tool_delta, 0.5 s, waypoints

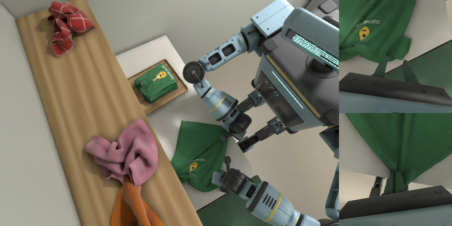R 327 1020 250, 1 100 -1, -79 1 61, 3. L 240 939 7, 1 100 1, 96 0 -28, 40. Base. Camera 1044, 0 94 35, 100 0 0

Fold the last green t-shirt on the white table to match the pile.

R500500500500500500498 L498514566500499517500 B500500500
